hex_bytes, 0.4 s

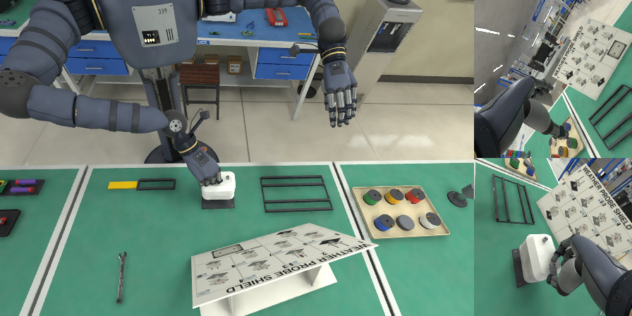R -41 627 370, 1 100 0, 79 0 -61, 1, tips 16 34 106, 19 55 109, 6 45 63, -10 42 56, -22 42 51. L 302 416 478, 27 90 -33, 15 30 94, 92, tips 15 6 124, 21 -101 125, 4 -100 126, -12 -101 122, -27 -97 106. Camera 763, 6 80 59, 100 -8 0

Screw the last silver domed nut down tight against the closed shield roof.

7F57F87FF80780CBB3FFF8008008008008008008008008008008008008008008008007FF8008008008000CD800800800800800800800800800800800800800800800
